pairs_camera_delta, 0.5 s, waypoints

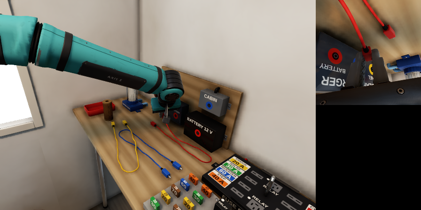R 24 41 781, -7 47 88, -98 14 -15, 13. Camera 436, 3 -90 -43

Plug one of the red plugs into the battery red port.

position x=+44 y=+28 z=-83 rotation rx=-1.1 ry=+31.3 rz=+18.3 grip=-13
